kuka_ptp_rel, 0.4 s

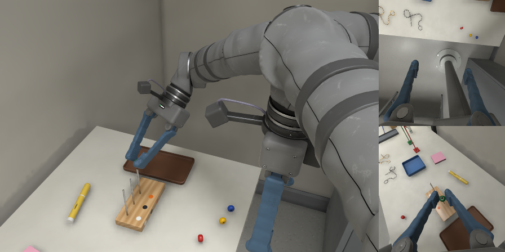R joints 103 -22 130 91 95 90 29, 676 -229 140, 51 49 -70, 70 -72 0, 17. L joints 113 25 -96 112 -102 104 -149, 414 38 305, 0 0 -100, -37 -93 0, 124. Camera 520 381 724, 4 -79 -62, -100 -5 0

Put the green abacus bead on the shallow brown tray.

R: PTP_REL {A1 -4.60, A2 8.41, A3 0.09, A4 -3.07, A5 -1.63, A6 2.48, A7 -7.25}
R: GRIP(9.4)
L: PTP_REL {A1 0.00, A2 0.05, A3 0.01, A4 0.04, A5 0.00, A6 0.00, A7 0.00}
